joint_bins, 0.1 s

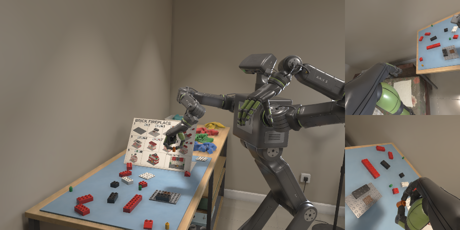R joints 99 9 -98 100 62 -91 103, 481 33 1013, 0 -1 -100, 98 -20 0, 4, tips 18 33 106, 19 59 108, 6 45 63, -10 43 56, -22 41 51. L joints 59 119 -19 123 115 -80 21, 276 403 1228, 0 0 -100, -100 0 0, 96, tips 15 12 123, 21 -106 124, 4 -106 125, -13 -107 122, -28 -104 102. Torso joints 440. Base. Camera 781 1257 1410, -23 -96 -18, -97 22 3

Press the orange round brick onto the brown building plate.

121 121 122 118 122 134 130 0 128 128 128 128 128 128 128 128 128 128 128 128 128 128 128 128 128 129 128 128 128 128 255 128 128 128 128 128 128 128 128 128 128 128 128 128 128 128 127 128 128 128
